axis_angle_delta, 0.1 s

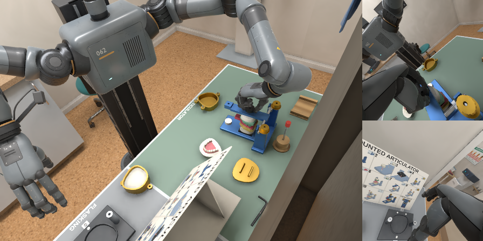R 469 -380 309, -1 0 -100, 98 -17 -1, 96, tips 17 -13 122, 29 106 123, 6 107 125, -18 107 121. L 535 235 139, -4 -3 -100, 98 19 -4, 21, tips 17 -28 122, 25 -65 124, 6 -67 124, -14 -42 56. Base. Camera 888 -260 766, -57 34 -75, 63 77 -14

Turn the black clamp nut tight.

right position: 0.0 0.0 0.0; rotation: 0.46 -0.88 0.10 0.1; thumb: 0.0 0.0 0.0
left position: 0.0 -0.1 -0.3; rotation: 0.01 -0.01 -1.00 26.5; gripper: 0.6; thumb: 0.2 -2.8 -1.1; index: -0.1 1.3 -0.5; middle: 0.0 1.5 -0.6; ring: 0.0 0.0 0.0
base: 0.0 0.0 0.0
